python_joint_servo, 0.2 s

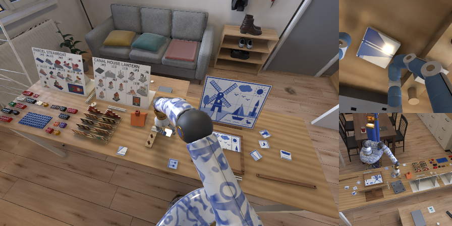R joints -68 61 2 71 -3 49 -44, 268 535 28, 1 -1 -100, -42 91 -2, 41, tips 0 -72 147, 6 2 146, -6 2 146. Torso joints 534. Base. Head 45 54. Camera -8 203 790, 42 42 -81, 71 -71 0
arm.servo_j([-1.190, 1.057, 0.029, 1.246, -0.053, 0.848, -0.765])
arm.gripper.move(0.041)
arm.move_thumb(0.000, -0.072, 0.147)
arm.move_index(0.006, 0.002, 0.146)
arm.move_middle(-0.006, 0.002, 0.146)
torso.move(0.534)
base.move(0.000, 0.000, 0.000)
head.move(0.785, 0.936)

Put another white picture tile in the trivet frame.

arm.servo_j([-1.193, 1.088, 0.029, 1.222, -0.056, 0.845, -0.763])
arm.gripper.move(0.026)
arm.move_thumb(0.000, -0.071, 0.147)
arm.move_index(0.002, 0.001, 0.144)
arm.move_middle(-0.002, 0.001, 0.144)
